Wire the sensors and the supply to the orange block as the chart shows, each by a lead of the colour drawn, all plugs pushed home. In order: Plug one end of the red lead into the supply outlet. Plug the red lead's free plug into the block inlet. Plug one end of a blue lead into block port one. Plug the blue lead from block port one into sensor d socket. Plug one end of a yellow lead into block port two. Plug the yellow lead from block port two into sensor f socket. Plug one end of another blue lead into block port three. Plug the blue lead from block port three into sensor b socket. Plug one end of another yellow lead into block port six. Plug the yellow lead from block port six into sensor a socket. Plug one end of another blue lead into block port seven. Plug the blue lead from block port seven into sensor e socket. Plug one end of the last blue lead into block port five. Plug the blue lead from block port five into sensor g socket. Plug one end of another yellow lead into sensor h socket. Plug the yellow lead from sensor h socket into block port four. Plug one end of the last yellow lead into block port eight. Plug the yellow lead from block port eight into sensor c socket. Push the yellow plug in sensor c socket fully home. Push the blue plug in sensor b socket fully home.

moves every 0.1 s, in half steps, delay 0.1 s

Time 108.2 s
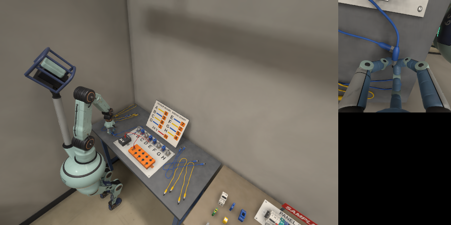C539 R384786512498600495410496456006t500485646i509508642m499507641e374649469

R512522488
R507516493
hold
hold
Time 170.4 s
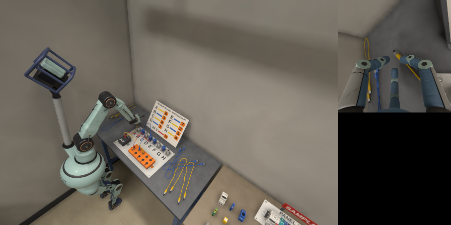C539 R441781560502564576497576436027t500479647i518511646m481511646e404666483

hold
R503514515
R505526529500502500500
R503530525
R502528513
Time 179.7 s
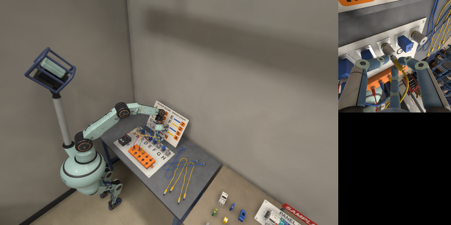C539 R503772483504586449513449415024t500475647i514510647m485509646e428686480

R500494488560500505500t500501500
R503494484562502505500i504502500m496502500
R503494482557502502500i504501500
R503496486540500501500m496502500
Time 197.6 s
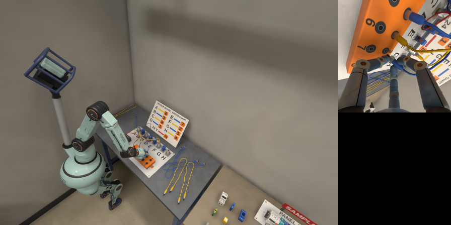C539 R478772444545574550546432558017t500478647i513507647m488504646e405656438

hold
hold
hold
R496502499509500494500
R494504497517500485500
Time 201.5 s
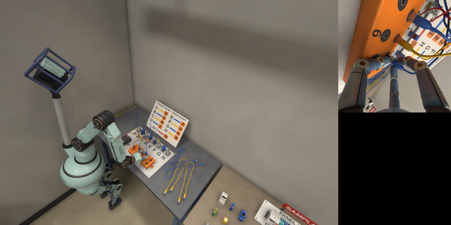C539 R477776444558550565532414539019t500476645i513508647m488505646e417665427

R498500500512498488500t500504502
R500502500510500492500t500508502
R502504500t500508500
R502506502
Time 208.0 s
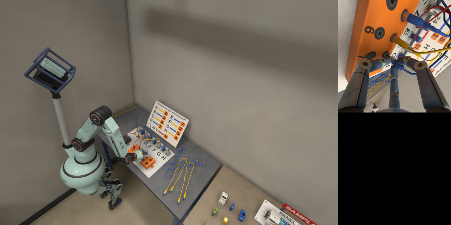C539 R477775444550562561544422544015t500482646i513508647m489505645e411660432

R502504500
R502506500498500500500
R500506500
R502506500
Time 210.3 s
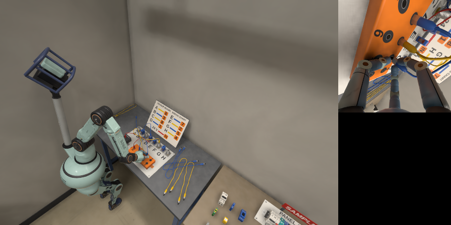C539 R477779444548567557546426549014t500482646i512509646m489506645e413661433

R498500502488500512500
R498500502473500524500
R498498502466500530500
R500498500464500530500m508495496
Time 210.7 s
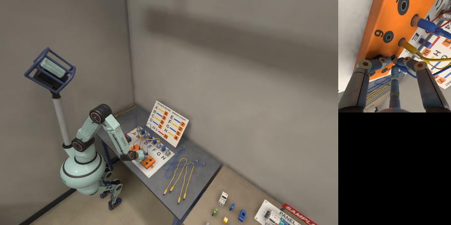C539 R476779443539579547553438558015t500482646i511508646m489508646e408657439

R500502498474500522500i494499497m508493495
R500504498486500512500
R500506498493500507500i494500498m507493495
hold
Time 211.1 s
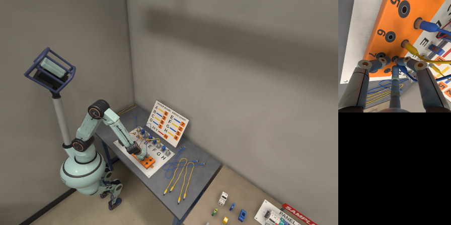C539 R476779443529590534560456567015t500481646i512508646m489508645e406656442

hold
hold
hold
R500500500498502502500i497500499m504497498
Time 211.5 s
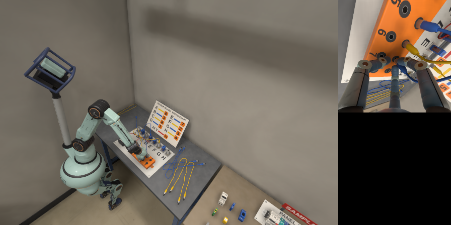C539 R476779443528590533560457567015t500481646i512509646m489507645e406656442

R500496502495504507500i499500500m500501500
R501496504484508519500t500498500i502501500m498502500
R504494509474514530500t500495500i504503500m496503500
R511490516465518534500t500496500i504503500m496502500
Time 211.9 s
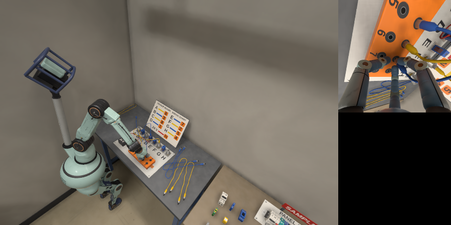C539 R476778443523594527565465567016t500481646i513509646m489508645e405656444

R517490517463518536500i503503500
R516492513473514525500
R511496506486508512500i503501500m496502501
R504498503495504505500i504500500m496502501
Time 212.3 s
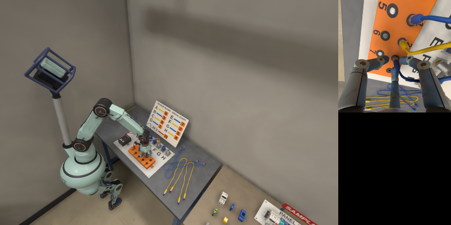C539 R478776446502600502578497563025t500477646i516512646m485510645e409659450

Ri504500500m496501501
Ri503500500m497501501
Ri502501500
hold
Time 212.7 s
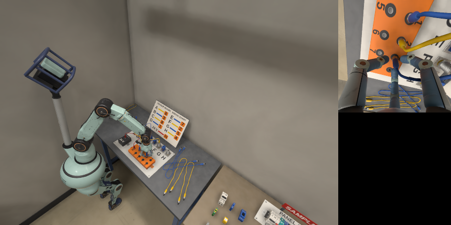C539 R479776446500600500579500562030t500477646i521512646m480512646e411659451

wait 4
Ri500500501
Rt500505500i496498500m504497500
R498500502
R497500504i495498500m504497500
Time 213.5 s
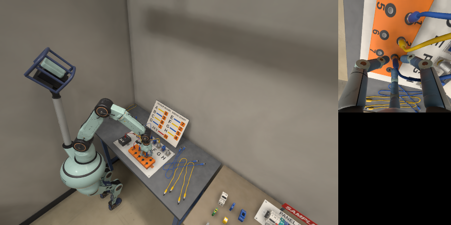C539 R479776446500600500579500562025t500481646i519510647m483510647e410659451

Rt500505500i495498500m504498500
R500502502i496498500m504498500
Rt500504500i495497500m504498500
R500504500t500505500i495497500m505497500
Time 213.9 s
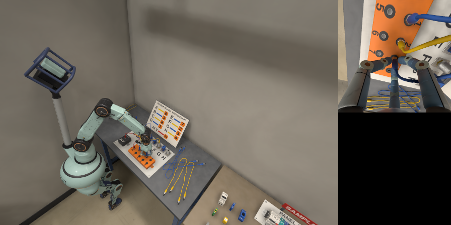C539 R478776446500600500579500562015t500486646i514508647m487508647e410659451

Ri495497500m501500500
R498504500502500500500i495497499
R499506496509500498500t500508496i489494494m512493494
R499508494515500497500t500520488i474485481m528484481
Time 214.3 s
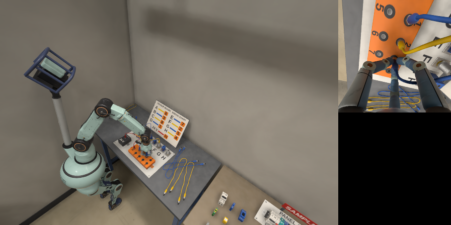C539 R478777446501600503579498562010t500489647i511506647m487507647e410659450

R499512494t500530478i464479465m538478465
R498516498504500501500t500531477i462478462m539477462
R500518500i463479463
R502520498i463480464
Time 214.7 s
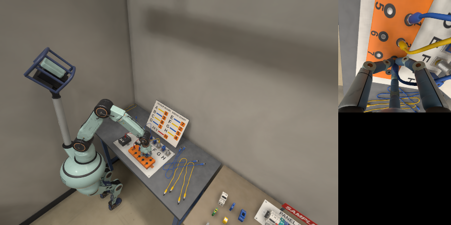C539 R478778446502600508579494561006t500491645i510505645m489507646e411660449

R500520498
R498516500
hold
hold
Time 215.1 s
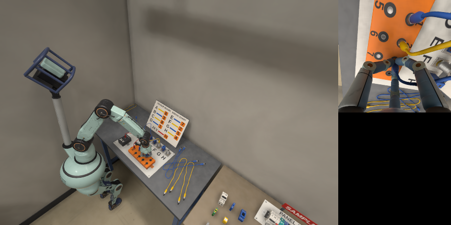C539 R478779446502600508579494561006t500491645i510504645m489508646e412660449

R500512500
R500510500
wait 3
R500506500t500528479i464480465m538477464
R500502500t500519487i473486478m528483477
R500500500t500501498i493497495m508494494
R500500500t500489502i507506501m494503500
R500496500t500488502i509507501m492504501
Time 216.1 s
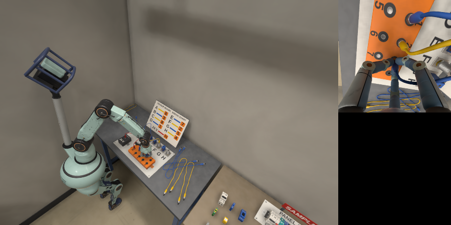C539 R478779446501600508579494561011t500487645i512505645m488508646e412660449

R500490500t500488502i509507501m492504501
R500474500t500495501i507506501
R500454500t500499500m499500500
R500428500t500502500
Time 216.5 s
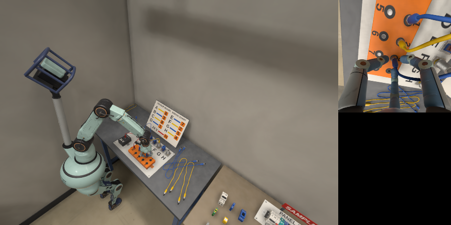C539 R478775446501600508579494561030t500477647i521512647m480511647e410659449

R499406504
R497394516501508504500i499500500
R492396531504518511500i499499500
R484424556506534521500i498498500
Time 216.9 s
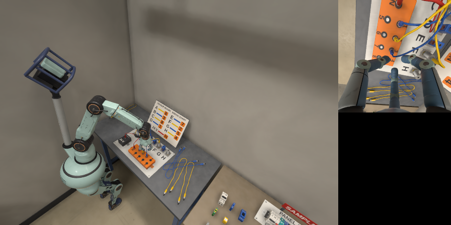C539 R477754448500600508582495558029t500479647i521513647m481511647e401654450

R475458579509548530500i498498500
R472482598510552532500i498498500
R468494608511550528500
R463500611509544526500
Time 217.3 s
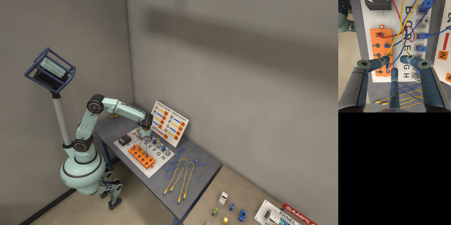C539 R471745466484597517596511527027t500479647i519511647m481511647e399653453

R463500613510542524500
R462502617510540524500
R462502617508538524500
R462502617508538522500
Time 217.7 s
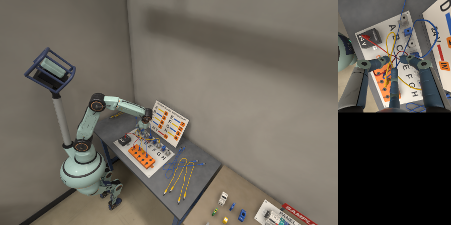C539 R463744491475593528596527498027t500479647i519511647m481511647e399654457

R462504615508538522500
R460504615508538522500
R460504617510538522500
R462506617510538520500
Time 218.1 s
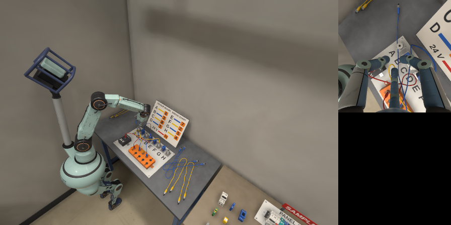C539 R453744520470586542585544471027t500479647i519511647m481511647e398655464

R462510615508538522500
R461516613508540524500
R463524611510542522500
R464540607510546524500
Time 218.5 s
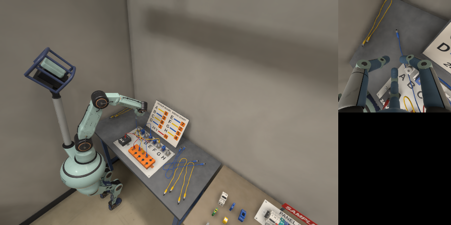C539 R445747545471578555565559451027t500479647i519511647m481511647e398657470

R465554599509546526500
R469572588509548526500
R474584576510548524500
R477592561510546524500
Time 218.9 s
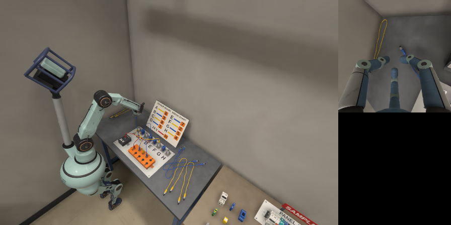C539 R438759563477570568537571440027t500479647i519511647m481511647e399660476

R482590543508542522500
R489578526504526513500
R495560515501510504500
R498542510
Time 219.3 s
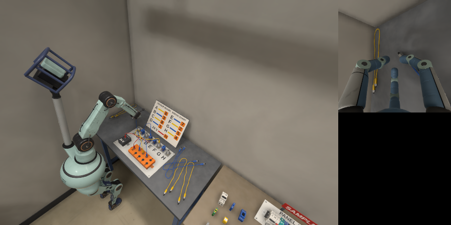C539 R435777572485564575512577437027t500479647i519511647m481511647e405669487

R499530506
R498516502
hold
hold
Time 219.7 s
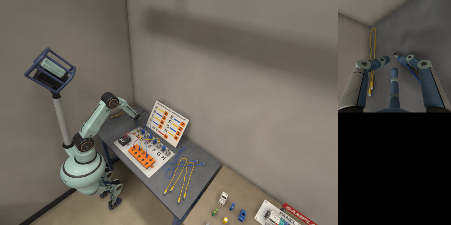C539 R435781573485564575512577437027t500479647i519511647m481511647e406672489

hold
hold
R499514506500496500500
R497526514500492500500
R499530514
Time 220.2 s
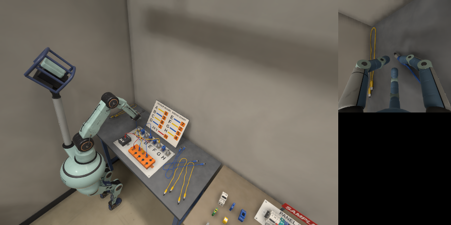C539 R435783574483564575514577437027t500479647i519511647m481511647e408674491

R498526510500498500500
R497522506
R497520504
R499516504
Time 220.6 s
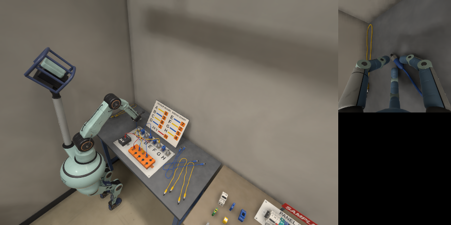C539 R434788576482564575515577438027t500479647i519511647m481511647e410678494

R501510504
R500508502
Ri501503501m500502501
Ri501504501m500503501
